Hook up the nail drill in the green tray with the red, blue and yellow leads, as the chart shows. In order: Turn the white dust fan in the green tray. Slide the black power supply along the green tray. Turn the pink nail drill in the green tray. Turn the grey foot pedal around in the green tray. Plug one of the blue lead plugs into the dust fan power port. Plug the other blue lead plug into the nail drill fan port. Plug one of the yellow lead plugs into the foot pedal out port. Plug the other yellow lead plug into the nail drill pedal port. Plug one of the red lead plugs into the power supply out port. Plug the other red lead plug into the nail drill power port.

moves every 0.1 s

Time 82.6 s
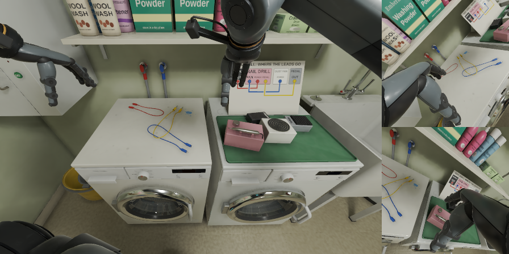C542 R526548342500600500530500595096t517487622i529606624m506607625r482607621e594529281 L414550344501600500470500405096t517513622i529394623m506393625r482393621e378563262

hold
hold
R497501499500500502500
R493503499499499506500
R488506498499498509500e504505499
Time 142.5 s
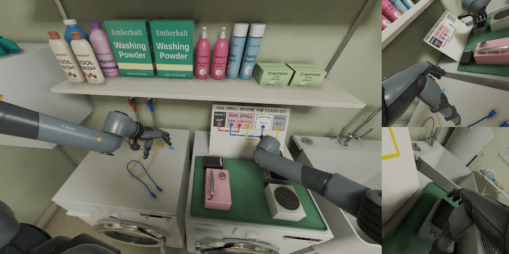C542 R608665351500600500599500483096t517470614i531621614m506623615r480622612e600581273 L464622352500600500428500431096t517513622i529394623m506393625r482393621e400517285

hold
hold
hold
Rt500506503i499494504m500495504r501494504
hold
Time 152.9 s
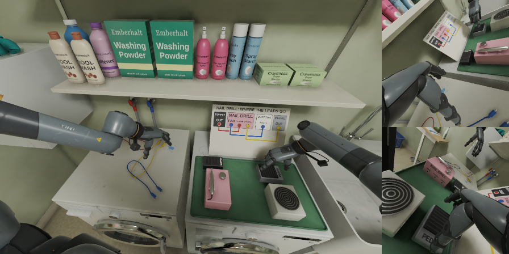C542 R600653349500600500400500509071t517487622i529604624m506544578r487541573e606570272 L464622352500600500428500431096t517513622i529394623m506393625r482393621e399517285

Ri500501500m500499495r500499493
Rr500500495
Lm500503500
Lm500519498r501513502
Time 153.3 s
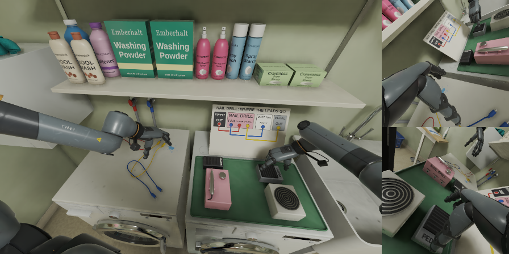C542 R600653349500600500400500509071t517487622i529605624m506544575r487541567e606570272 L464622352500600500428500431096t517513622i529394623m506395625r482393621e399517285

Lm500547484r504545493
Li500501500m500556461r505561469
Lm500541455r503549451
Lm500517467r501523455
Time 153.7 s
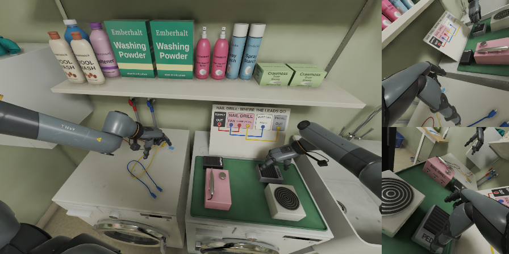C542 R600653349500600500400500509071t517487622i529605624m506544575r487540567e606570272 L464622352500600500428500431071t517513622i529395624m506455583r487458583e399517285

Lr500505475
hold
Rt500501500i500496501 Lt500499500i500503501r500500497
R494493499499496496500t500506502i499489502 L493505499500498501500t500494502i499512502
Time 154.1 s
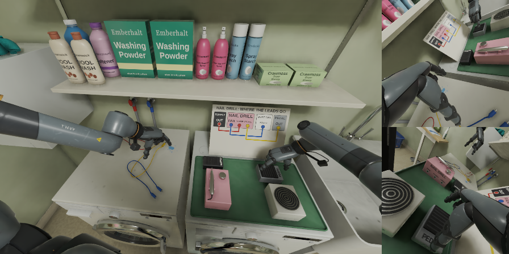C542 R600653349501600500400501509069t517488622i529603624m506544575r487540567e605570272 L464622352500600500428500430070t517513622i529397624m506456575r487460568e399517285

R486484497499491491500t500511502i499485501 L483513497500495501500t500488502i498516499r500500499
R477474494499486485500t500515501i499488500 L473522494501491502500t500486501i499513497
R471468491499482481500t500513500i499490499e510465499 L465529490501488502500t500490500i499511491
R467466491499480480500t500509500i499489500 L466536484501487501500t500492495i499511486
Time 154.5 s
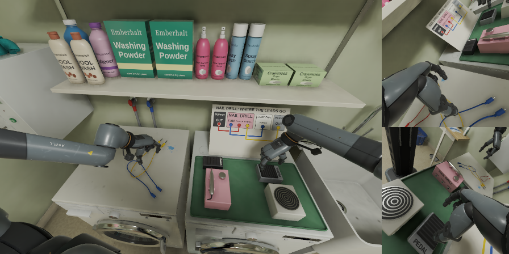C542 R590641346524597502404524486044t517504624i527587625m506544575r487540567e610560270 L451633348497600501439499421045t517498624i527416619m506456575r487460567e389528280

R468469491499479480500t500510500i499488500 L473541479501487501500t500489487i499511488
R469477491500479480500t500513500i499488500 L484544474501488500500t500489485i499510493
R470485491500478481500t500510500i499489500 L495544470501489498500t500490488i499510498
R470493489501477481500t500508500i500495500 L505541467501490497500t500490494i499505499
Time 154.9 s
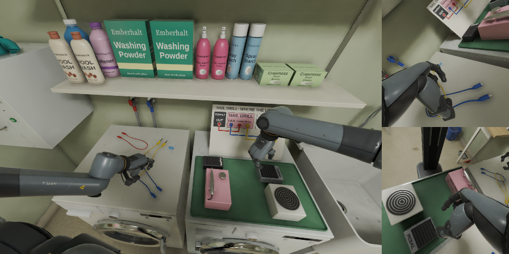C542 R578632343548586515424550458025t517516624i526572625m506544575r487540567e608549273 L446652336498600501454500411024t517484609i526430609m506456575r487460567e381546271

R470497489502477482500t500507500i500496500 L513536467502492496500t500490498i500504500
R470500489502477483500t500498500i500497500e484490514 L515531474502495497500t500497499i499505499m500500499r500500499e496550474
R471501489503477484500t501509498i499486497m500500498r500500498e483491514 L511526483501497498500t500503500i500501500r500500499
R471501490504476485500t500503500i500499500m500500499r500500499e483492513 L507521492t500499500r500499500
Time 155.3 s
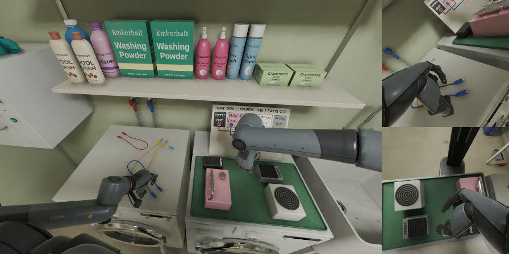C542 R566632339559571538457567440015t517522623i525563624m506544574r487541566e602545279 L452665327502600503461504408018t517480607i526433609m506456575r487460566e379568261

R472500490504475486500t500509499i499495499 L503518497r500500501
R472498489504475486500t499500500i500507501m500500501r500500501 L501511500t500496500
R472498488505475486500 Lt500496499i499505499r500500499
R471498488506474487500 L500500500t500501500i500501500r500500499
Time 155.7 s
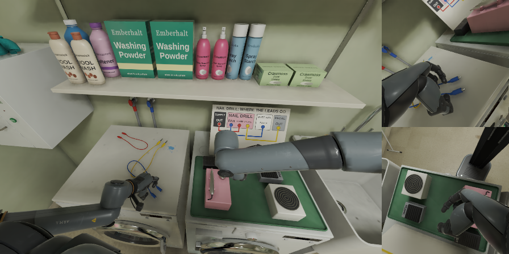C542 R554631335553556564496577436015t517524623i525568625m506544575r487540567e594543284 L452669327502600503460504408013t517475607i526434608m506456574r487460566e380573259

R472498489506474489500 Lt500499500i500499500
R473497489507474490500 L500500500r500500501
R474497489507474491500
R473498490507473491500
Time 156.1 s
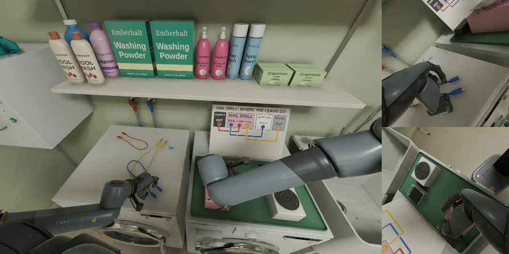C542 R541629331530542586531581450016t517523623i526569625m506544575r487540567e588541287 L452669326502600503460504408014t517475607i526432609m506456574r487460567e380573258

R472499491508473492500
R471502493509473494500
R470506495509473495500e482501507
R470509496510473495500e480502508
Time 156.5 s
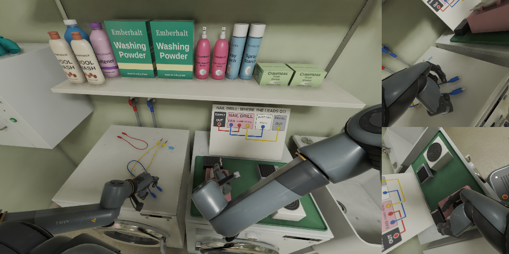C542 R527630328496528596553582478016t517523623i526569625m506544575r487540567e580541290 L452668327502600503460504408014t517475607i526432609m506456574r487460567e380573259

R470510496510473496500
R471511494511473498500
R473511491511473500500
R475511488512473501500
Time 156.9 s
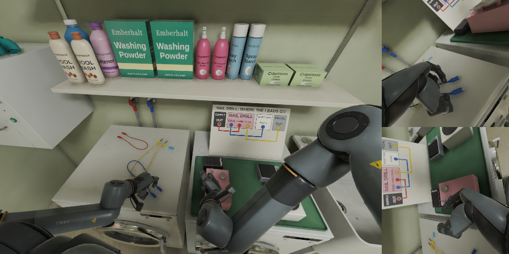C542 R514634325459513590556581514016t517523623i526569625m506544575r487540567e573544293 L452669326502600503460504408014t517475607i526432609m506456574r487460567e380573259

R476512487512473501500
R479511488510476502500
R483508491508481502500e497513501
R489505495505488501500e502510501
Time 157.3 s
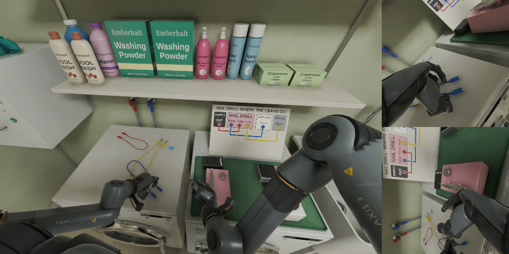C542 R504637319433499574545579542016t517523623i526569625m506544575r487540567e569549294 L452669326502600503460504408014t517475607i526432609m506456574r487460567e380574258

hold
R500500499
hold
hold
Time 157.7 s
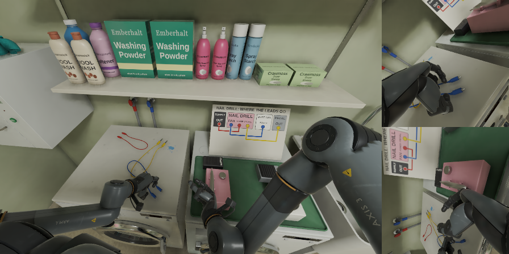C542 R504638319431499573544579543016t517523623i526569625m506544575r487540567e569550294 L452669327502600503460504408014t517475607i526432609m506456574r487460567e380573259

L505503496500499500500
L512506490
L516508487
L517509487
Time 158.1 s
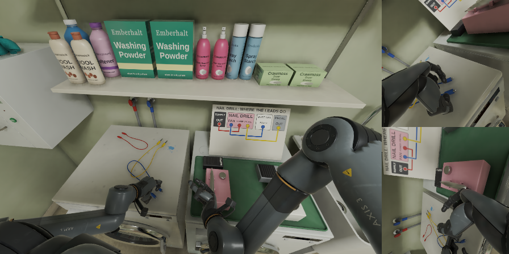C542 R504638319431499573544579543016t517523623i526569625m506544575r487540567e569550294 L457671323502600503461504408014t517475607i526432609m506456574r487460567e381578257

L512510490
L507511494
L503511498500499499500
L501509500
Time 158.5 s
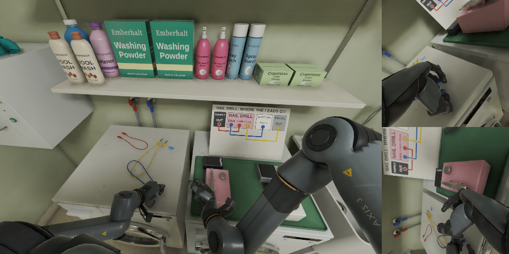C542 R504638319431499573544579543016t517523623i526569625m506544575r487540567e569550294 L460676320503600503462504408014t517475607i526432609m506456574r487460567e383585254

L500506500
hold
hold
hold
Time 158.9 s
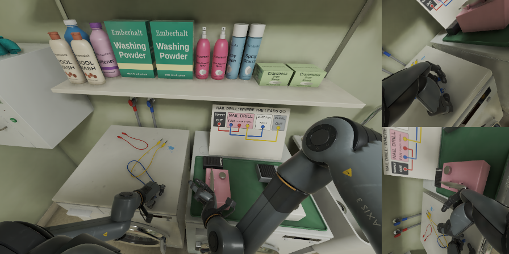C542 R504637319431499573544579543016t517523623i526569625m506544575r487540567e569550294 L460677321503600503462504408014t517475607i526432608m506456574r487460567e384586254

L499503500i500501501
L499504500
L499504500
hold
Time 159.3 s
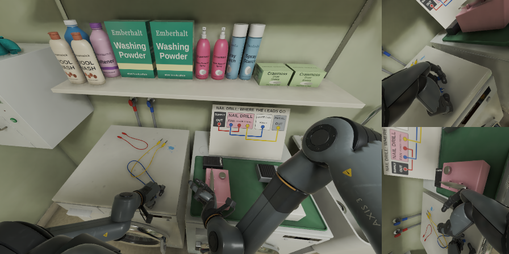C542 R504637319431499573544579543016t517523623i526569625m506544575r487540567e569550294 L460677321503600504462504408013t517475607i526433609m506456574r487460567e384586254

hold
hold
Li500499500
L499502502t499501502
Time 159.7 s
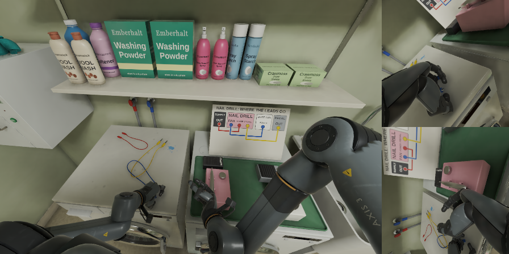C542 R504637319431499573544579543016t517523623i526569625m506544575r487540567e569550294 L460677320503600503462504408013t518475607i526433609m506456574r487460567e384586254

L498500504
R500500501 L496499506
L494500507
L493500506
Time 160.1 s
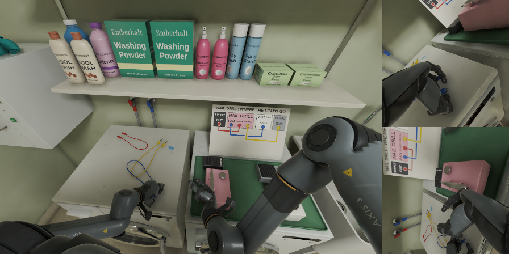C542 R504637319431499573544579543016t517523623i526569625m506544575r487540567e569550294 L458677323503600503462504408014t517475608i526432609m506456574r487460567e383585254

L494501504
L495501502
L497502501
Lt500501500
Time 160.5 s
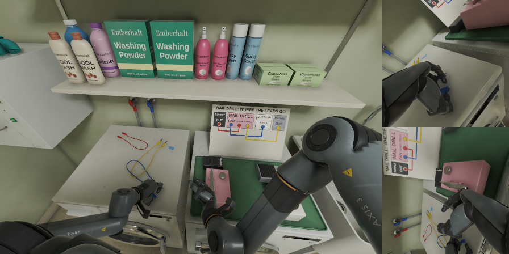C542 R504637319431499573544579543016t517523623i526569625m506544575r487540567e569550294 L456677324503600503462504408014t517475608i526432609m506456574r487460567e383584255

L500502501
hold
hold
Lt499500500
Lt499499500i500502499
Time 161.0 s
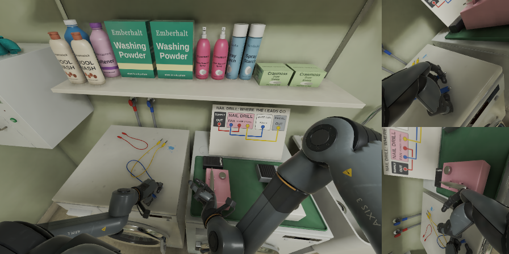C542 R504637319431499573544579543016t517523623i526569625m506544575r487540567e569550294 L456677324503600503462504408014t518475607i526432609m506456574r487460567e383584255

L500501500t500495500i500505499
L500499499
Li500505500
L501500500t500498500i500504500
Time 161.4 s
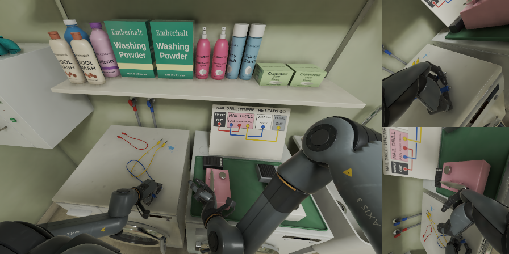C542 R504637319431499573544579543016t517523623i526569625m506544575r487540567e569550294 L456677323503600503462504408007t518471608i525438609m506456574r487460567e383584255

Li500504500
Lt500498500i500504500
Lt500497500i500504500
Lt500497500i500504500
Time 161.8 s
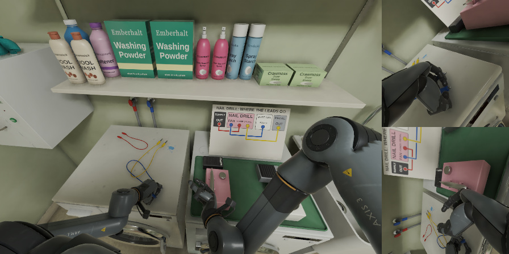C542 R504637319431499573544579543016t517523623i526569625m506544575r487540567e569550294 L456677323503600503462504408002t518469608i525443609m506456574r487460567e383584255

Lt500496500i500505500
Lt500500499i500501500
Lt500498498i500502498m500500499r500500498
Lt501495497i500504496m500500497r500500497
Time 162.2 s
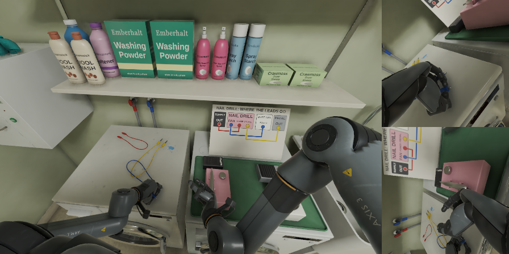C542 R504637319431499573544579543016t517523623i526569625m506544575r487540567e569550294 L456677323503600503462504408001t517468607i525444608m506456574r487460566e383584255

Lt501494498i500505497
Lt501493498i499506498m500500497r500500497
Lm500500497r500500497
Lm500500497r500500497
